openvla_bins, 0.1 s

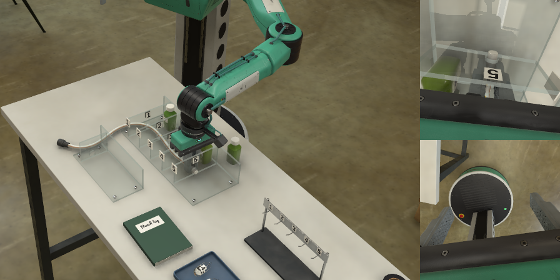R -387 -457 2037, -7 76 64, -88 -35 32, 110. L -51 69 1721, -8 76 64, -79 34 -50, 11. Base. Camera 1183, 7 -76 -64

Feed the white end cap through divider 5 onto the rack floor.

128 128 128 128 128 128 255 128 128 128 129 128 128 66 128 128 128
